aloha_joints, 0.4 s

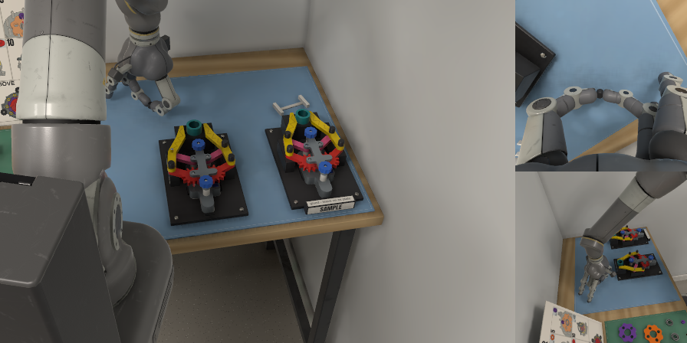R joints -11 42 -5 98 -5 46 -71, 631 75 832, 1 2 -100, 49 87 2, 8, tips 0 -19 158, 30 103 172, 0 12 160, -30 106 172. Torso joints 735. Base. Camera -345 -258 1658, 70 6 -71, 14 -99 5
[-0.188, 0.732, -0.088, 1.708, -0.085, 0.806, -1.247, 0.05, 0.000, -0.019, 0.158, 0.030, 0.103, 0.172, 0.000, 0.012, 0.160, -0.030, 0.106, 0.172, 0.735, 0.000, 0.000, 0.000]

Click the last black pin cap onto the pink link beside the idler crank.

[-0.176, 0.671, -0.086, 1.768, -0.094, 0.808, -1.268, 0.00, 0.000, -0.015, 0.156, 0.030, 0.094, 0.176, 0.000, 0.006, 0.157, -0.030, 0.107, 0.171, 0.735, 0.000, 0.000, 0.000]
